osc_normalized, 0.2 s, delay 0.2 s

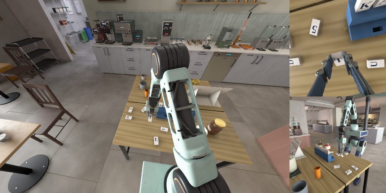R 488 157 102, 16 5 -99, 4 -100 -4, 31. Base. Camera 0 146 821, 70 9 -71, 13 -99 0

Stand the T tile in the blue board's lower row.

[0.092, -0.252, 0.063, 0.028, -0.211, -0.036, 0.69, 0.000, 0.000, 0.000]
